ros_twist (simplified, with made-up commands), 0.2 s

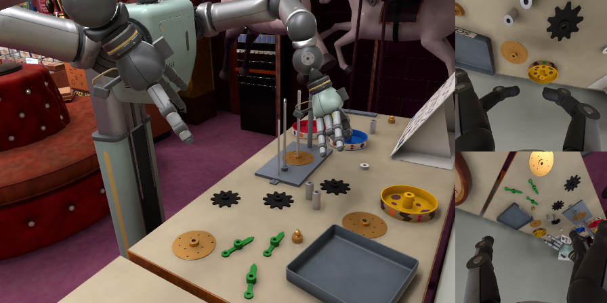R 367 -460 1163, 39 30 -87, -49 87 8, 126, tips 0 -76 145, 23 103 129, 0 74 147, -23 103 129. L 645 -106 980, 46 -18 -87, 23 97 -8, 34, tips 0 27 129, 23 -101 130, 0 -25 131, -23 -102 129. Base. Camera 662 -1017 1385, -32 84 -43, 94 32 -6

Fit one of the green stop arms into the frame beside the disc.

right_twist: {linear: {x: -0.015, y: -0.003, z: 0.004}, angular: {x: 0.01, y: -0.01, z: 0.00}}
right_gripper: {position: 0.126}
right_thumb: {thumb_x: 0.000, thumb_y: 0.000, thumb_z: 0.000}
right_index: {index_x: 0.000, index_y: 0.000, index_z: 0.000}
right_middle: {middle_x: 0.000, middle_y: 0.000, middle_z: 0.000}
right_ring: {ring_x: 0.000, ring_y: 0.000, ring_z: 0.000}
left_twist: {linear: {x: -0.013, y: -0.003, z: 0.008}, angular: {x: 0.00, y: 0.00, z: 0.00}}
left_gripper: {position: 0.034}
left_thumb: {thumb_x: 0.000, thumb_y: 0.000, thumb_z: 0.000}
left_index: {index_x: 0.000, index_y: 0.000, index_z: 0.000}
left_middle: {middle_x: 0.000, middle_y: 0.000, middle_z: 0.000}
left_ring: {ring_x: 0.000, ring_y: 0.000, ring_z: 0.000}
cmd_vel: {linear: {x: -0.150, y: 0.032}, angular: {z: -0.48}}
